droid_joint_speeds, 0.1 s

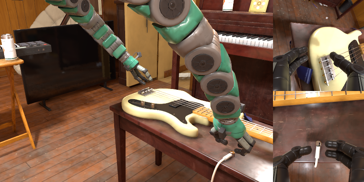R joints -17 29 14 12 33 8 31, 859 -181 541, 43 16 -89, 35 -94 0, 27, tips 0 -23 129, 12 21 130, -12 21 130. L joints 0 31 19 9 61 18 22, 851 404 587, 58 -39 -71, -1 -88 48, 51, tips 0 35 146, 12 -33 147, -12 -33 147. Camera 308 -663 1001, 38 85 -37, 91 -42 -1

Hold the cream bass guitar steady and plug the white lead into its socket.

[0.00, 0.01, 0.00, -0.01, 0.01, 0.00, 0.01, 0.79, 0.000, 0.000, 0.000, 0.000, 0.000, 0.000, 0.000, 0.000, 0.000, -0.01, 0.01, 0.01, 0.00, 0.03, 0.00, -0.03, 0.59, 0.000, 0.000, 0.000, 0.000, 0.000, 0.000, 0.000, 0.000, 0.000]
